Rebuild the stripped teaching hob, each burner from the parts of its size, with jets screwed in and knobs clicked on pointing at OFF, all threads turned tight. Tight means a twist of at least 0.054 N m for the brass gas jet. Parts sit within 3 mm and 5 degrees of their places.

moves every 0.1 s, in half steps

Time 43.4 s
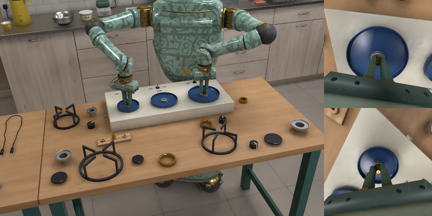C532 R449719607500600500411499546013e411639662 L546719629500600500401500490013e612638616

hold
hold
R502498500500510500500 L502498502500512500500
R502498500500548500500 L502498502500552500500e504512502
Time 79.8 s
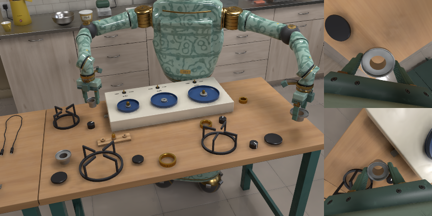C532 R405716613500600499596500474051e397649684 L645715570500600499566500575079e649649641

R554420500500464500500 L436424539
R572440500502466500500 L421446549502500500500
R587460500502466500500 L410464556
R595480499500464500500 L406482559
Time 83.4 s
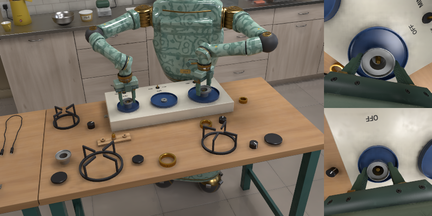C532 R449717607500600500595500532051e409649665 L546718630500600500566500575080e615648618

R500500502
hold
hold
hold
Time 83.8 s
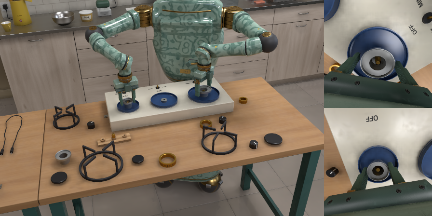C532 R449717607500600500595500532054e409649665 L546718630500600500566500575092e615648618

hold
hold
hold
R500494500 L500494500
R500476500 L500476500
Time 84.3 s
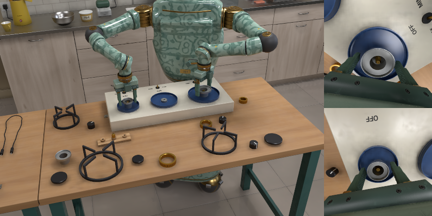C532 R449717607500600501595500532064e409649665 L546717630500600501566499575092e615648618

R494456499 L502458496
R468448487 L513450472
R437454473 L528454446
R415470463 L538468423
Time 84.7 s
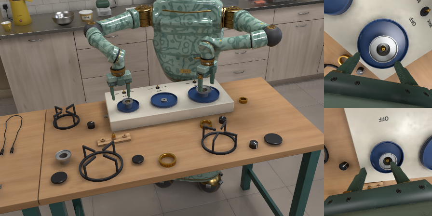C532 R440707603500600500595500532064e407644666 L549707622500600500566500575092e619641619

R407486458 L542486413
R403496457 L546498408
R401506457500500500488 L546506408500500500460
R405522458 L542524413
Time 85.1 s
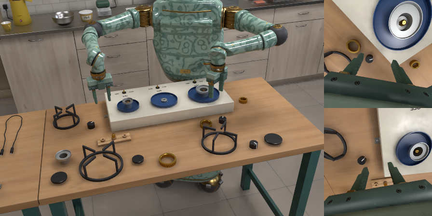C532 R419707594501600501595499532052e408643665 L559708602500600501566499575059e627642623

R413540462 L539544421
R430564470 L529566440
R447580478 L521578457
R470576487 L512574479
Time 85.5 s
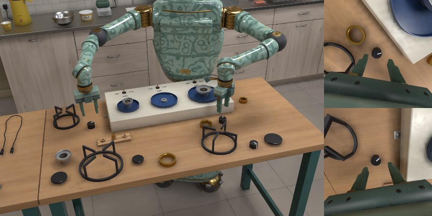C532 R405721588501600501595499532052e414650658 L565722590500600502566499575052e627650623

R489560495 L503558492
R498536500 L500532500
L500510502
R500500500
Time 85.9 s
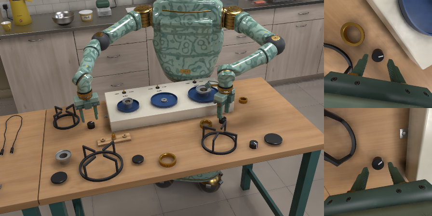C532 R404727588500600501595499532052e417654656 L565728590500600501566499575052e626655623

hold
hold
R502514502 L498514500
R500530502 L498528500500498500500
R500534500498500500500 L498530500
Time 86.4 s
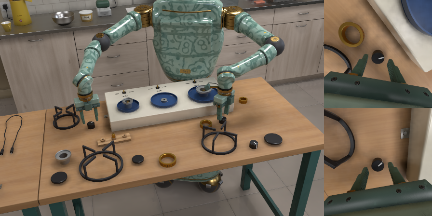C532 R404731588500600501595500532052e418656656 L565731590500600501565499576052e626656623

R500526500 L500524500
R502518502 L500518500498500500500
R500514502 L500512502
L500506502
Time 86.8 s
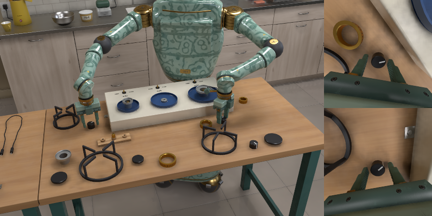C532 R404735588500600500595500532052e419659655 L565735589500600500565500576052e625659624

hold
hold
R500498502500500500472 L500498502500500500472
hold
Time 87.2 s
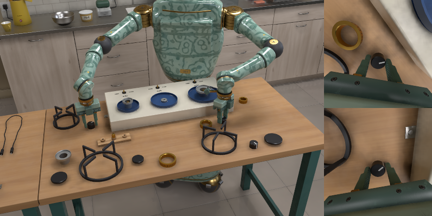C532 R404736588500600500595500532035e420659655 L565736590500600500565500576035e625659624

hold
L500500500
R500496500 L500496500
R500480502500508500500 L500480500
R502462502500518500500 L500458500
